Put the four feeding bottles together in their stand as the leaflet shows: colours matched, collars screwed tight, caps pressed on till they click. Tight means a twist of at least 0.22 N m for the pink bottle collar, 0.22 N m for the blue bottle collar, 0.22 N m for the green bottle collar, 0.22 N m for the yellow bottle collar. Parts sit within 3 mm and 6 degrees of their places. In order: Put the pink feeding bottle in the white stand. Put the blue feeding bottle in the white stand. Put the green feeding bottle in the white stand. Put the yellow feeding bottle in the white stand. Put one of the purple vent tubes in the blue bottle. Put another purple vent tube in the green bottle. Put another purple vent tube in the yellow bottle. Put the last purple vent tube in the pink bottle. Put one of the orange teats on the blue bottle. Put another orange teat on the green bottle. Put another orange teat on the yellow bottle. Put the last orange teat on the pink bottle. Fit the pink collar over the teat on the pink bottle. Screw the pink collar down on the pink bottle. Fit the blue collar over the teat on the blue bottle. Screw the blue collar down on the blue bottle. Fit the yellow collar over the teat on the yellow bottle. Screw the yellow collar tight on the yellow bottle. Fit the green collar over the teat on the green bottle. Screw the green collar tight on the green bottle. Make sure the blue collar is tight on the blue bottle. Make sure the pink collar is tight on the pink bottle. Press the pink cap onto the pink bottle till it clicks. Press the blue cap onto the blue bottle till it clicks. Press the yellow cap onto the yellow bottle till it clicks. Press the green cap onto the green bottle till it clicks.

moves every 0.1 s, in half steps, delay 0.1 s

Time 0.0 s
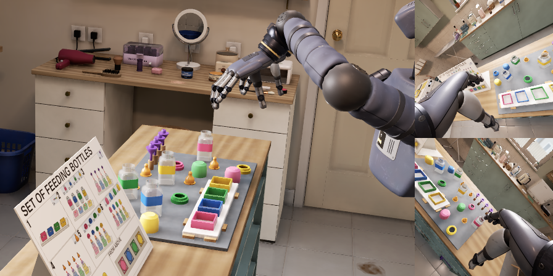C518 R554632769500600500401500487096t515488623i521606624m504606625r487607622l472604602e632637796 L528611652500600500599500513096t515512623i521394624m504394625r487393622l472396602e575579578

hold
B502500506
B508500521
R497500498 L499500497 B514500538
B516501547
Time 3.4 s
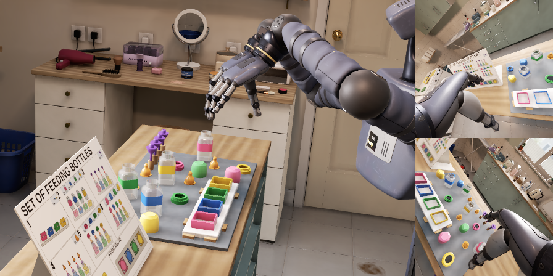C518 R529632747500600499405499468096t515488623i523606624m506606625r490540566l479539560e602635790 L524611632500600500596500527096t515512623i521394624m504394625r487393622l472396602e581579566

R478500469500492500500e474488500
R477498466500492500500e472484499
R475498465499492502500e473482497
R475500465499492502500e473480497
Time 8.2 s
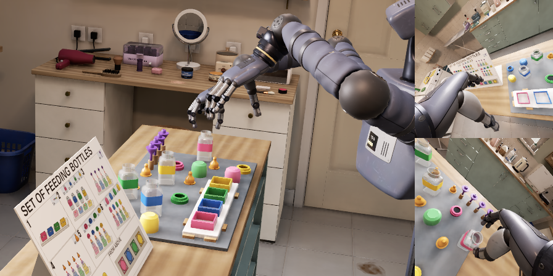C518 R513664774500600500400500503061t515509625i524585625m506585625r490540566l479539559e614601793 L524611632500600500596500527096t515512623i521394624m504394625r487393622l472396602e581579566

R500530500t500504500i500496500m501496500
R500542500m501495500
R500550500t500505500i500495500m500495500
R500544500t500504500i500495500m500495500
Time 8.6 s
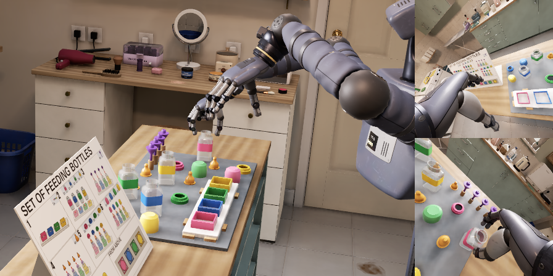C518 R513673774500600500400500503053t515513625i524581625m507581625r490540566l479539560e612602793 L524611632500600500596500527096t515512623i521394624m504394625r487393622l472396602e581579566

R499534502t500504500i500495500m500495500
R500518500t500504500i500495500m500495500
Rt500499500i500495500m500495500
Rt500503500i500498500m500498500
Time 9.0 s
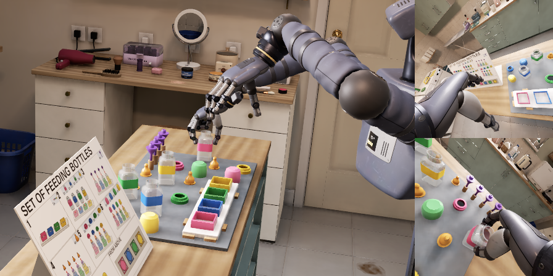C518 R513677774500600500400500503046t515515625i524576626m506575626r490540566l479539560e610602793 L524611632500600500596500527096t515512623i521394624m504394625r487393622l472396602e581579566

Rt501513498i500496499m500496498r500500498l500500498
R500500500t501522496i499493498m500493497r500500497
Rt501522495i499490498m499491497r500500497l500500497
R500496500t501522495i499488498m499488497r500500497 L501500498500502500500
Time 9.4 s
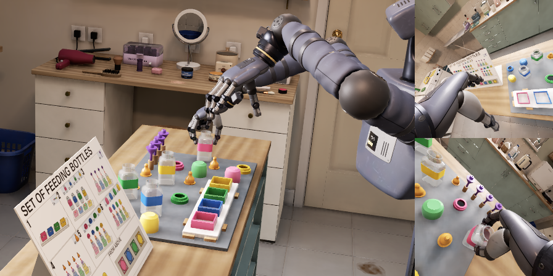C518 R513677775500600500400500503043t515518624i524575625m506575625r490540563l479539557e610602793 L524611632500600500596500527096t515512623i521394624m504394625r487393622l472396602e581579566

R501476498r500500497l501501498 L510500492500508500500
R501452491t502521496r500500497l501501498 L520500484500516500500
R501440469501502498500r500500497l500501498 L531500475500524500500
R500440445e499508502 L539500466500532500500
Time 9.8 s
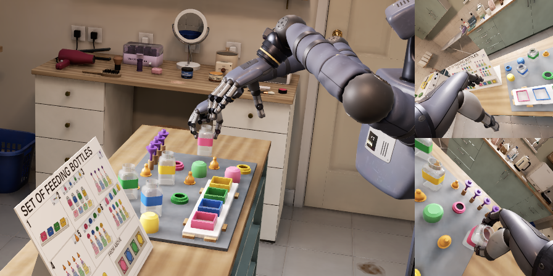C518 R513669772500600500400500504043t515517624i524575625m506575625r490540560l479540554e612601793 L528611629500600499599500516096t515512623i521394624m504394625r487393622l472396602e583581560

R499458421500504500500t502522495m500489497r500501497l500500498e483514501 L540500461500534500500
R499478403e467518500 L539500463500534500500
R499494396500504500500l500501498e453522498 L537500465501536498500
R499500396e441528495 L537500465501536498500
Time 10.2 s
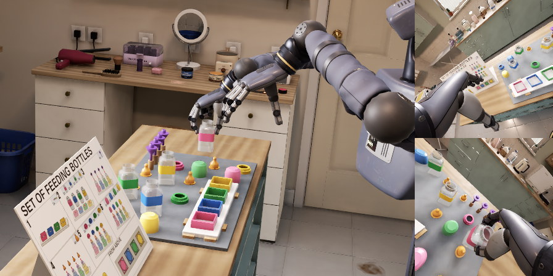C518 R512663752500600500400500507043t515517624i524575625m506575625r491541557l479541552e605605793 L536611621500600500599500489096t515512623i521394624m504394625r487393622l472396602e592587547

R500502395500502500500r499501499l500501499 L540500464500534500500
R500502395500504500500 L540500464500534500500
R500504395 L540500464501536498500
R500504395500502500500r500502499 L537500465501536498500
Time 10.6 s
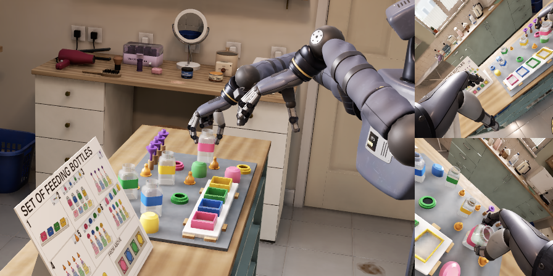C518 R512663729500600500400500509043t515517624i524575625m506575625r490542556l478542551e588614790 L545611613499600500593500463096t515512623i521394624m504394625r487393622l472396602e601593536

R499502396500504500500 L537500465500534500500
R499502396500504500500e402544445 L539500463500534500500e546520470
R500502395500502500500e402536434 L540500464501534498500
R500502395500502500500 L540498464501534498500
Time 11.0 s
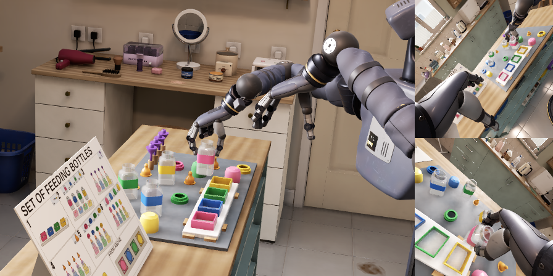C518 R512664706500600500401500512043t515517624i524575625m506575625r490543556l478542551e567624778 L554611605499600500580501440096t515512623i521394624m504394625r487393622l472396602e612599529

R501504396500504500500 L537500465498536499500
R499504396500504500500 L537500465498536499500
R499504396 L540500464500534500500
R501502396500502500500 L540500464501534498500
